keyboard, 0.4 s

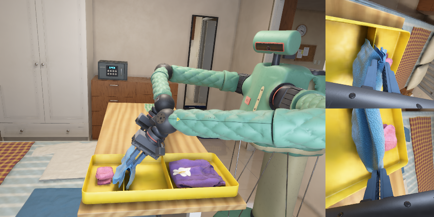R -90 415 880, -55 81 -19, -81 -57 -13, 4. L -85 425 724, -58 82 -2, -81 -57 -12, 12. Base. Camera 546, 2 28 96, 100 -7 0

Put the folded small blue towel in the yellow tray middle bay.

R> a2 f9 s1 x4 L> a3 f13 x6
